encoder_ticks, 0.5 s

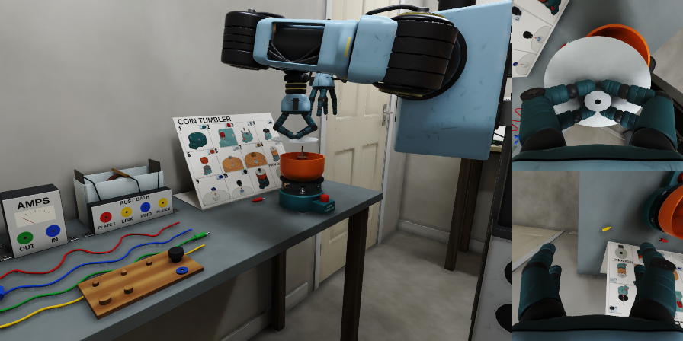R joints 109 63 -92 102 -79 102 131, 459 -297 273, 0 0 -100, 0 100 0, 112, tips 19 -66 131, 19 66 131, -19 66 131, -19 -66 131. L joints 100 12 -92 94 -81 89 -67, 416 -34 199, 0 0 -100, -85 -52 0, 5, tips 19 11 109, 19 -10 109, -19 -10 108, -19 10 108. Torso joints 688. Base. Camera -31 717 321, 60 -77 -23, -79 -62 -1
3283,2763,1004,3211,1154,3214,3533,112,19,-66,131,19,66,131,-19,66,131,-19,-66,131,3183,2180,996,3113,1130,3060,1287,5,19,11,109,19,-10,109,-19,-10,108,-19,10,108,688,0,0,2048

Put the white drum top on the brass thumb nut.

3283,2762,1004,3211,1155,3214,3534,112,19,-66,131,19,66,131,-19,66,131,-19,-66,131,3172,2126,991,3092,1120,3044,1319,5,19,11,109,19,-10,108,-19,-10,108,-19,10,108,688,0,0,2048
